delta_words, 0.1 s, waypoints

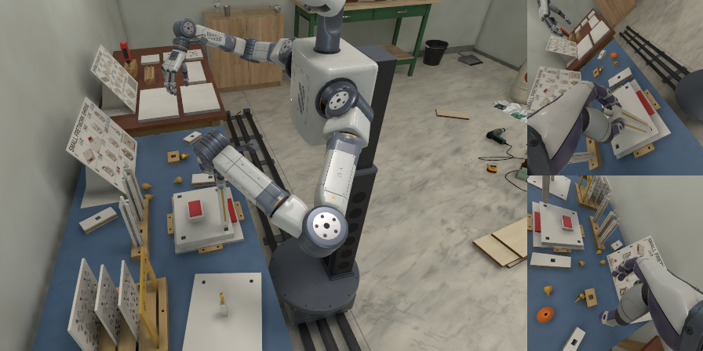R -345 567 1277, 0 100 0, -44 0 -90, 70, tips 16 4 125, 24 90 126, 6 89 125, -10 40 66, -22 39 60. L -139 646 776, 0 100 1, 24 1 -97, 20, tips 14 -31 123, 23 -66 125, 6 -66 125, -10 -43 56, -22 -42 51. Base. Camera 895, -1 63 78, 100 1 0

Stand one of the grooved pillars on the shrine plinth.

R right 0 cw 1 open 1t500500500i500500500m500500500r500500499l500500500 L left 1 down 1 tipaway 0 close 14t504472488i498516495m500514494r500500500l500500500
